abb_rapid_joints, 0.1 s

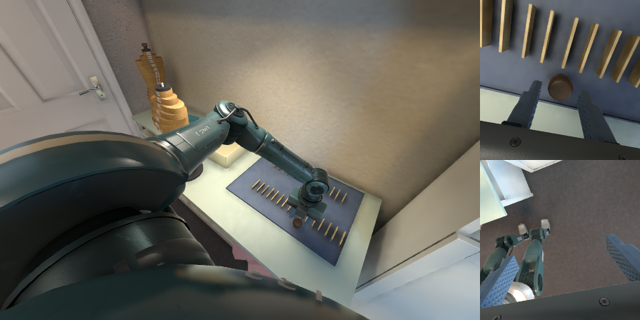R joints 0 106 30 121 -60 106 -141, 300 -358 460, 0 0 -100, 0 -100 0, 110. L joints 79 27 -116 83 83 -59 67, 471 149 55, -1 1 -100, 12 -99 -1, 46. Torso joints 487. Base. Head 46 42. Camera 87 60 642, 52 53 -67, 72 -69 0
T_ROB_R: MoveAbsJ [-0.1,105.8,29.8,120.6,-60.3,105.8,-140.9], vmax, fine, tool0;
T_ROB_R: g_MoveTo 110.0;
T_ROB_L: MoveAbsJ [79.4,27.5,-115.9,83.0,83.3,-59.4,66.6], vmax, fine, tool0;
T_ROB_L: g_MoveTo 46.0;
Set_torso [487.4];
Set_base [0.0,0.0,0.0];
Set_head [46.0,42.0];

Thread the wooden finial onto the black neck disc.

T_ROB_L: MoveAbsJ [77.2,26.3,-115.9,80.5,82.5,-58.1,66.1], vmax, fine, tool0;
